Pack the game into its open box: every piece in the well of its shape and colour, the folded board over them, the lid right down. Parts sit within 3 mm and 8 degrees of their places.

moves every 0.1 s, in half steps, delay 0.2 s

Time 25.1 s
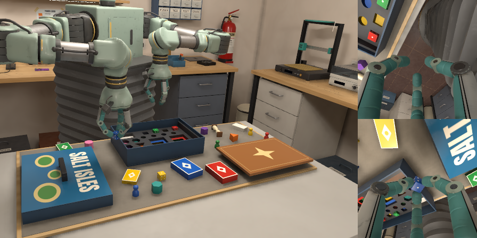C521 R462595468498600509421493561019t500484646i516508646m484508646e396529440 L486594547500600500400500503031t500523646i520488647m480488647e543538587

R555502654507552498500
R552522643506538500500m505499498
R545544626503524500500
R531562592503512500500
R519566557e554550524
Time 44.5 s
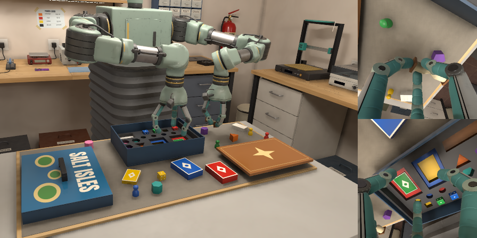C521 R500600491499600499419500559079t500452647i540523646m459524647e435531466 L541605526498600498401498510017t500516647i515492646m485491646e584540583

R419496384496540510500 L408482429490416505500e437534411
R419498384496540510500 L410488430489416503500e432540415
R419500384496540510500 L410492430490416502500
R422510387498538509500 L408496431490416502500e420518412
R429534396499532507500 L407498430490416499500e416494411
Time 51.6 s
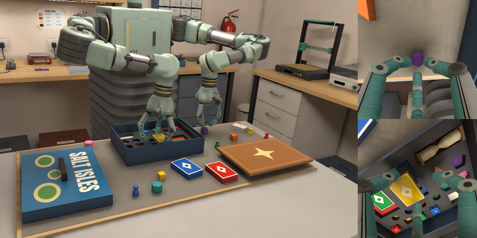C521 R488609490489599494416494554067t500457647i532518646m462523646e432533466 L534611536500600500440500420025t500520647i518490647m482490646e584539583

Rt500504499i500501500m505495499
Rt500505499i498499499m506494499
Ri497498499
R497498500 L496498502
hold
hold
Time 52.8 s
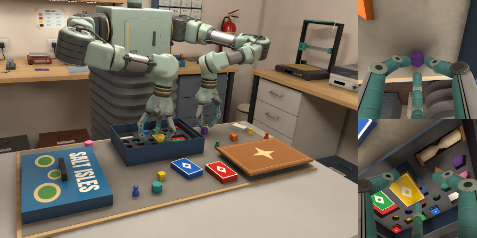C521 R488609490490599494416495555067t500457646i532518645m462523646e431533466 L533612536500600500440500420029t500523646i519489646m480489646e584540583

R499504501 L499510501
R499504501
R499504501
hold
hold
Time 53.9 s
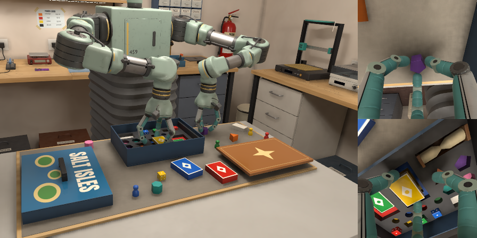C521 R488611490492600494416496555067t500457647i532518645m462523646e430535466 L533616536500600500439500421029t500522647i520489647m481489646e584543583

Rt500496500i504502500m497501499 Lt500497499i497502499m502502499
Rt500497500 Lt500495497i494504497m505503497
Rt500499500i506503501m499500500
Lt500496498
R497482500i505503501 L499482501
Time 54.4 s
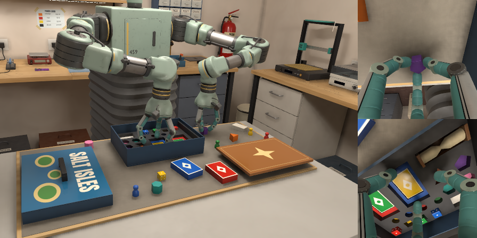C521 R488611490492600494416496555075t500452647i535520645m458524646e430535466 L533616536500600500439500421023t500519647i517490647m483490646e584543583

R497454497m501499500 L497452503
R496436480 L491420498
R493436451 L483400492
R488452417500504500500 L460408472
R485472385501512499500 L433436448500498500500
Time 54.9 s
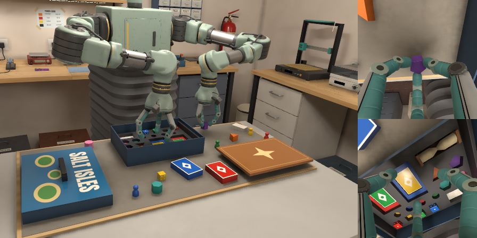C521 R488605488492600494416496555078t500453647i541523647m459524646e430532465 L533609536500600500439500421023t500519646i517490646m483490646e584539583

R483486366503524497500 L410466427500490503500
R481494357503534494500 L393486412500480506500
R481496357502542491500 L386494409500472508500e423530391
R481496359502546489500 L383496409499464510500e415538397
R481496362501546490500 L383496412498460511500
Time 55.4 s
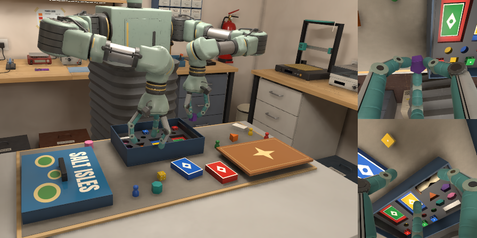C521 R486600464493600497425497565078t500453647i541523647m459524646e421527464 L518599524499600500444499417023t500519646i517490646m483490646e577533568

R482496361501544490500 L386496411496458513500
R483504366501534493500 L386498411495458512500i496503498m503503499
R485514376 L387500410495460512500
R489528401499510499500 L385498410496464510500
R491546435 L386498409496472507500
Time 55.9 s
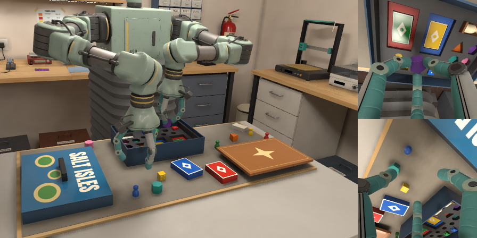C521 R482601435499600501447499585078t500453647i541523647m459524646e418529464 L495599505491600498469495405023t500519646i517490646m483490646e559540548

R494546468 L389502414496480504500
R497532489 L396512421e385514448
L419528438e403524464
R502502504 L447546460e431536481
L473548479
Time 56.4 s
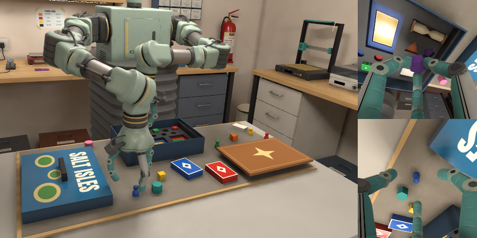C521 R481609424500600500449500586078t500453647i541523647m459524646e424535464 L472600486488599494486493401023t500520646i517490646m483490646e536543535

L490534493499500501500
hold
hold
hold
Li496504497m504503498
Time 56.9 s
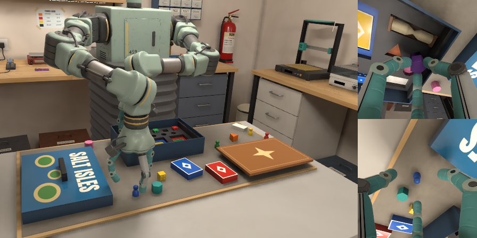C521 R481609424500600500449500586078t500453647i541523647m459524646e424535465 L467607482488599494486492401023t500520646i517490646m483490646e527548532

hold
hold
L503496505
R500494506 L504496504
L504496504
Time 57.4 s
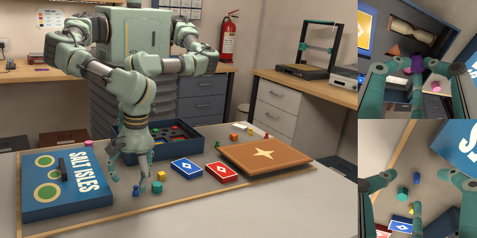C521 R481609424500600500449500586078t500453647i541523647m459524646e424535464 L467607482488599494486492401023t500520647i517490646m483490646e527548532

Li497504498
R502496504
hold
hold
R500508506500502500500t500504500i496498500m504498500 L499502504497496500500
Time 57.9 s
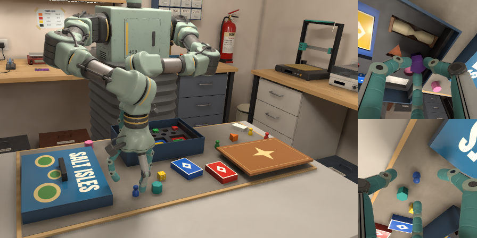C521 R481609424500600500449500586078t500453647i541523647m459524646e424535464 L467607482488599494486492401023t500520647i517491646m483490646e528548532

R500520506500504500500t500512500i490494500m510494500 L497508503494494500500
R500530506t500512500i490494500m510494500 L497510503
R502530504500504500500t500512500i490494500m510494500 L499510504
R500520503t500512500i489494500m510494500 L502508504
Rt500512500i489494500m510494500 L503506505
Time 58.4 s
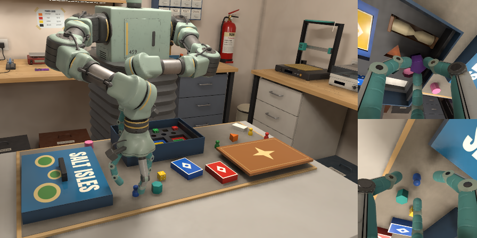C521 R481612424500600500450500587058t500464647i532519647m467519647e425537465 L467609482488599491488490401023t500520647i517491646m483490646e528549533

R499500504t500512500i489494500m510494500 L503508505
Rt500505500i490495500m510494500 L502510504
Rt500505500i495497500m505497500
Rt500504500i496498500m505497500 L500504503
Rt500504499i496498498m503498498
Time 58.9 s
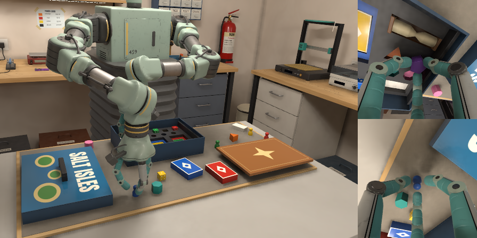C521 R481615424500600500451500587027t500479647i518511647m481511647e426539465 L467611482488599491488490401023t500520647i517491646m483490646e528551533

Rt500502500i499499500m502499500 L500498503
hold
Lt500495498i497503499
Rt500505500i496498500m504498500 Lt500497499i498501499m502501499
Ri495497500 Lt500501500i499500500m500501500
Rt500505500m505497500 Lt500502500i501499500m499499500
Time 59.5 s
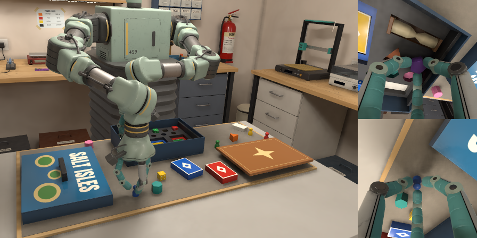C521 R481615424500600500451500587020t500482647i516509647m484509647e425539465 L467612482488599491488490401023t500520647i517491646m483490646e528552533

Rt500504500i496497500m504497500 Lt500503500i503499500m497499500
Rt500502499i497498498m503498498
Rt500504497i494497496m505497496 Lt500502500
R499482507 L500490503m499499500
R502456513500502500500 L500478503
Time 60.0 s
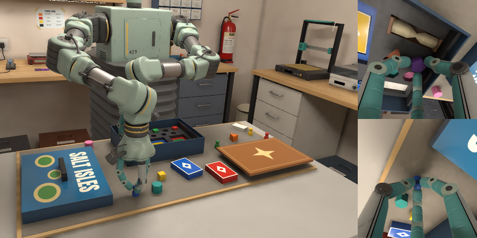C521 R481614424500600500451500587011t500487647i512507647m488507647e425539465 L467611482488599491488490401028t500523647i519489646m481489646e528551533

R503428530501508501500i496498498m505498498 L506460511
R509410556504514501500 L515444522i500499501m499499501
R512410583506522500500 L536436543501500499500
R514422607507528501500 L559436569503500497500
R517440622508534500500 L579446589504500496500
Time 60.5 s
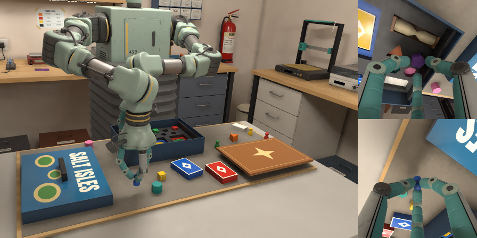C521 R482606428499600501454499589010t500487646i511507646m488507646e423533464 L468607483488599491488490401031t500524647i520489646m480488646e530548533

R517458631510538501500 L589456601505500494500e602476548
R519470635511540499500 L592468607505500494500e601482555
R517482636513540498500 L594476608507500493500e594488560
R516490638511542497500 L595484609505500491500
R516494638511542497500 L595488609505500491500
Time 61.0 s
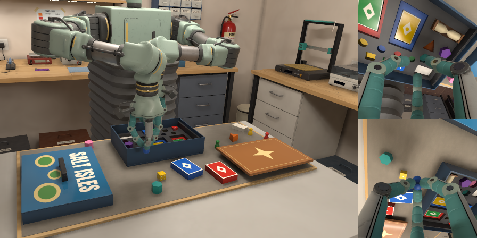C521 R485594451500600506476494597010t500487646i511507646m488507646e417528464 L483597499491599493488492401032t500524647i520488647m479488647e548542540

R518498639511542497500 L594492611507500493500
R518502639511540497500 L594494611507500493500
R518508639510540495500 L595494609507500493500
R518512639510538495500 L595496609507500493500
R517522634508534494500 L586498601505500494500
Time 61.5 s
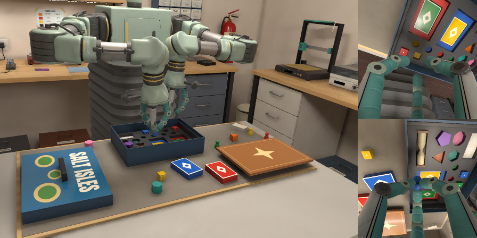C521 R489594479505599512504487599010t500487646i511507646m488507646e416533464 L502594521496600496488496401032t500524647i520488647m479488647e567539555

R516534629508530494500 L573498587504500496500
R513546611507524495500 L552498562
R509556580 L529498534
R504548547503508500500 L511498515
R501532523 L502498504501500499500
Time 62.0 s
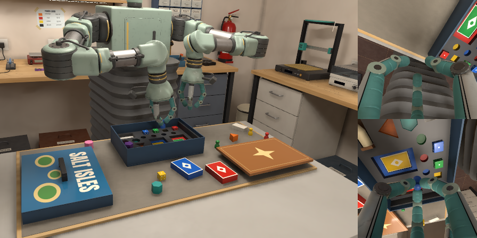C521 R493599505512598515526482595010t500487646i511507646m488507646e422545465 L519594540499600499488499401032t500524647i520488647m479488647e580537574

hold
hold
hold
hold
hold
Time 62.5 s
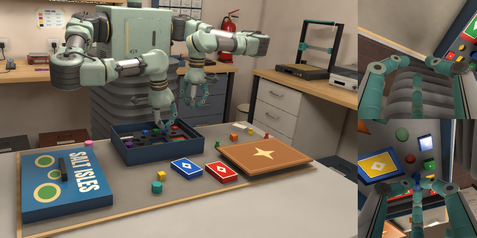C521 R494606511513598516529481594010t500487646i511507646m488507646e425551467 L521594541500600500488500401032t500524647i520488647m479488647e581536576

hold
R497498497 L496498499
hold
hold
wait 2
R499504501503500500500
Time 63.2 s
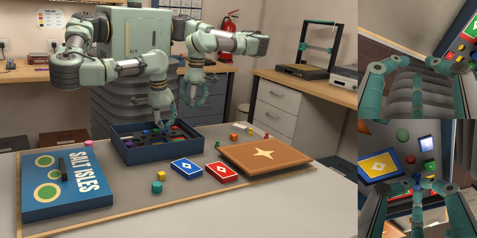C521 R493606510513598516529481594010t500487646i511507646m488507646e425551467 L520594541500600500488500401032t500524647i520488647m479488647e581536575

R500508503506500500500
R500512503
R499510501
R497508500
R496506499
R497508500
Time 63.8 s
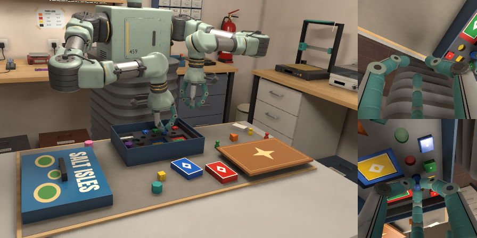C521 R494608511513597519529478593010t500487646i511507646m488507646e424552467 L520594541500600500488500401032t500524647i520488647m479488647e581536575

R499510501
R499510501
hold
R499500501
hold
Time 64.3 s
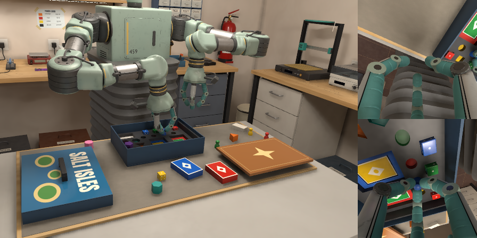C521 R493610510513597519529478593010t500487646i511507646m488507646e423554468 L520594541500600500488500401032t500524647i520488647m479488647e581536575

Rt500503499i496497498m505497497
hold
Rt500501500i498498499m503498499 L513498506t500508500i507496500m494496500
Rt500501500i500501500m500500501 L539500513
Rt500499499i501501500m498501500 L572502524500502500500
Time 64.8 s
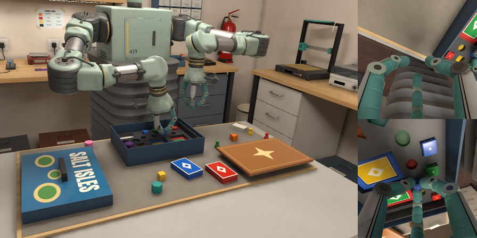C521 R493610510513597519529478593010t500487646i511506646m488507646e423554468 L520594541500600500488500401032t500524647i521488647m479488647e581536575

Rt500498500i502502500m498501500 L602506533
Rt500498499 L621510539500504500500
Rt500499500m499501500 L630514541
R499492501t500499500 L631520542500504500500
R499480501t500498501i501500500 L628528543499504499500
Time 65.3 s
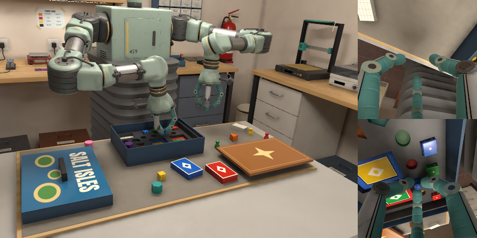C521 R493610510513597519529478593015t500485646i513508646m486508646e423554468 L537596546500600500487500401047t500532647i527484647m473484647e588535591

R493462493499500501500 L623540540
R483444482m499500500 L612556536500504497500
R464434460497500503500 L592568529
R441436434493500505500 L562572521
R421446411492500506500 L533558511
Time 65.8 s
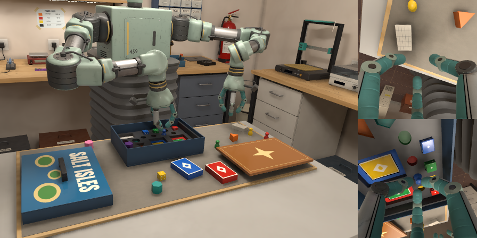C521 R492604509512598518529479593017t500483647i514508646m486508646e423551467 L563604554500600500484500401047t500532647i527484647m473484647e592535616

R409458397489500506500 L512534505
R403470392488500508500
R403478392486500509500 L499502501500500500500
R403484392486500509500
R405488391486500509500 L499498501
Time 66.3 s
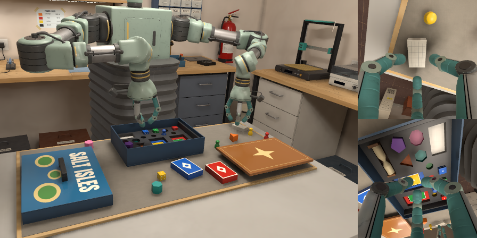C521 R477595490508599512530486594018t500483647i514508646m485508646e406539464 L569613556500600500483500401047t500532647i527484647m473484647e591539621

R403492389486500509500
R403494389486500509500
R411498399489500509500
R424498414492500506500
R444498439
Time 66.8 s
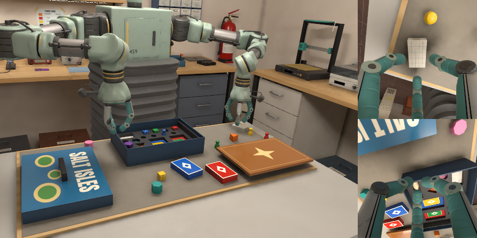C521 R457594467502600503530497595018t500483647i514508646m485508646e387532467 L569613556500600500484500401047t500532647i527484647m473484647e591539621

R468498466496500502500
hold
hold
hold
hold
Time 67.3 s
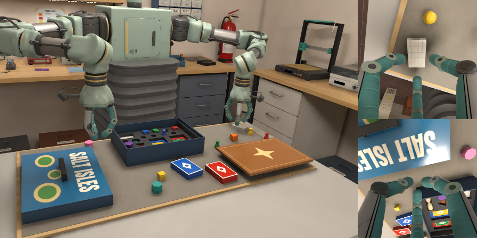C521 R448594457500600500530500595018t500483647i514508646m485508646e379531470 L569613556500600500483500401047t500532647i527484647m473484647e591539621

L499506501
L501514501
L501524501
L501526501
L500520503
hold
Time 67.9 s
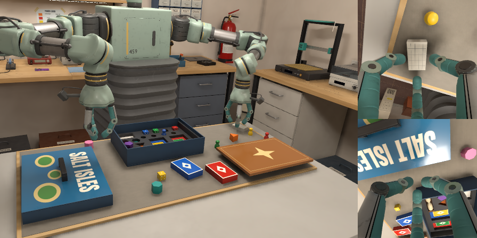C521 R448594457500600500530500595018t500483647i514508646m485508646e379531470 L570616556500600500483500401047t500532647i527484647m473484647e591540621

hold
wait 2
Lt500491500i492505500m508505500
Lt500498499i497502499m503502499
Lt500495499i493504498m507504498
Lt500499500i499501500m505503500
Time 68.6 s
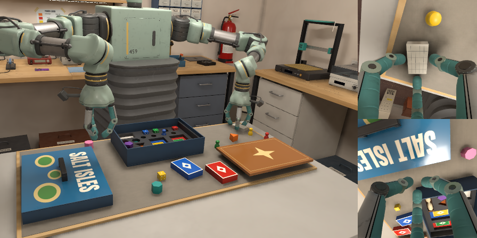C521 R449594457500600500530500595018t500483647i514508646m485508646e379531470 L570618556500600500483500401045t500530647i526485647m474484647e591541621

Lt500501500m503502500
Lt500501500i501500500m503502501
Lt500497499i497503498m501501499
Lt500495499i495503498m503502498
L497482500
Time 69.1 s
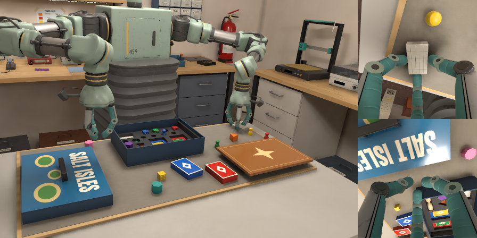C521 R449594457500600500530500595018t500483647i514508646m485508646e379531470 L570618556500600500483500401037t500529647i524486647m481489647e591541621

L497452500
L484422494500502500500i496503499
L461400484500508500500
L429406469497520503500
L398430452496540504500
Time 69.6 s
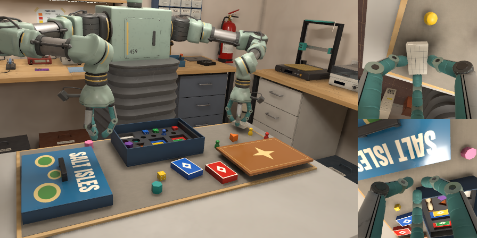C521 R449594457500600500530500595018t500483647i514508646m485508646e379531470 L569613556500600500483500401034t500527647i522486646m481489646e591539621

L376460440493558507500
L365482432493574510500
L363492431494582513500t500496499i496504498m503501499
L366496434495586514500
L372498436495586514500
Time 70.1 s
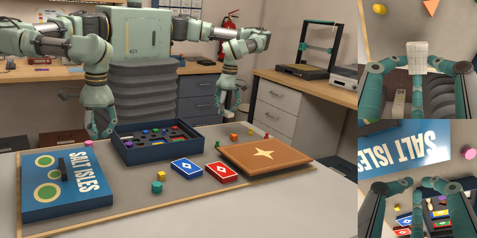C521 R449594457500600500530500595018t500483647i514508646m485508646e379531470 L550600546496600497456496410034t500527647i522486647m481489646e591534606

L375498439497586516500i495504498m503502499
L378498439498586517500
L379498440501588517500
L380498439502588515500t500495498
L378498439502588515500
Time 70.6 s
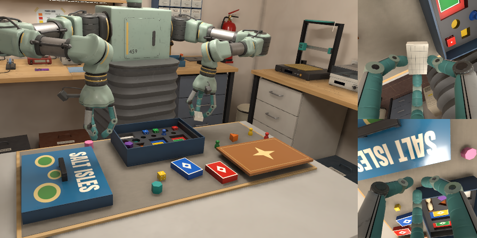C521 R448594457500600500530500595018t500483647i514508646m485508646e379531470 L523600532485599501414487451034t500527647i522486646m481489646e583536580

L373498435505586515500
L367498432506586514500
L363498431508584512500
L359498430509580511500
L360504431509568508500
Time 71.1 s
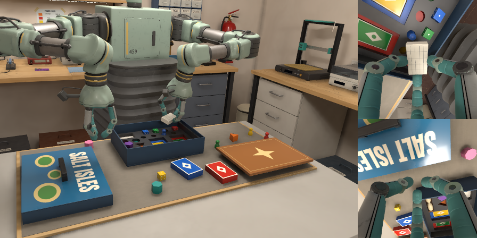C521 R448594457500600500530500595018t500483647i514508646m485508646e379531470 L498600519479597516403478508033t500527646i522486646m481489646e565534553

L363514434506550505500
L387530447504530504500
L420548463500516503500
L455546481
L481532494
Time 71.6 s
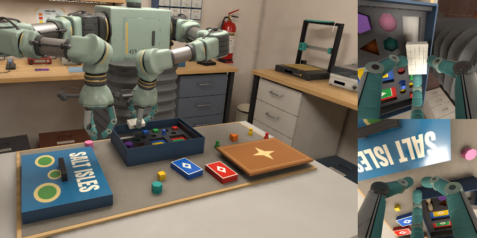C521 R448594457500600500530500595018t500483647i514508646m485508646e379531470 L470602505484594530417471547033t500527646i522486646m481489646e533533532

hold
hold
hold
hold
hold
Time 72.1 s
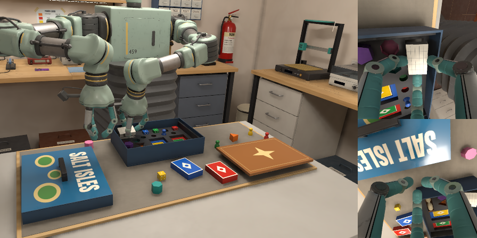C521 R449594457500600500530500595018t500483647i514508646m485508646e379531469 L465608502485594530418471550033t500527646i522486646m481489646e526537530

hold
hold
L503496505
hold
hold
hold
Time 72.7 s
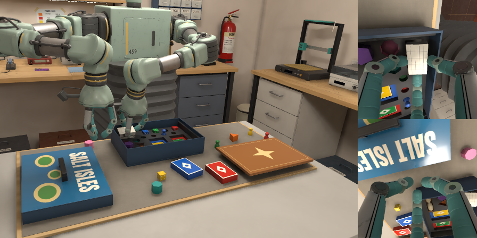C521 R448594457500600500530500595018t500483647i514508646m485508646e379531470 L465609502485594530418471550033t500527646i522486646m481489646e526537530

L501498501500500506500
L503498500500500508500
L503502500500500508500
L501504501
L500504503
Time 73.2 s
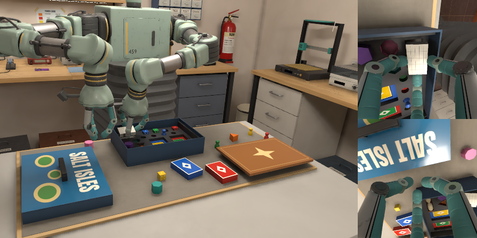C521 R448594457500600500530500595018t500483647i514508646m485508646e379531470 L465608502482594530419468550033t500527646i522486646m481489646e527538531

L500504503
L500504503
L502504504i494504498m504501499
L502502504
hold
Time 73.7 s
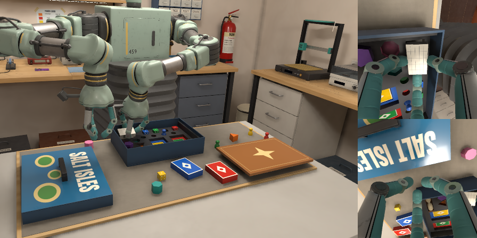C521 R448594457500600500530500595018t500483647i514508646m485508646e379531470 L465610502481593531420467550033t500527646i522486646m481489646e528539531

hold
hold
R528498496500490500500t500493500i506504500m494504500 Lt500498500i497502499m502501500
R558498490500480500500 Lt500501500i499500500m500501500
R588500485499468501500m495503500 Lt500502500i501499500m499499500
R602502482499460501500 Lt500503500i503499500m498498500
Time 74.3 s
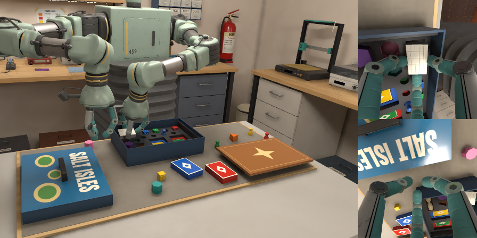C521 R450594456500600500528500596023t500480647i516510646m483510646e380531469 L465610502481593530420467550034t500527646i522486647m481488646e528540531

R605506481499454501500 Lt500503500i503498500m497498500
R602508482500452500500 L500496503
R597510482500450500500 L499484504t500499500i503498500e500500500
R593512484499450499500 L502472504t500499500
R593520484499450499500 L517454508i501500500m497498500
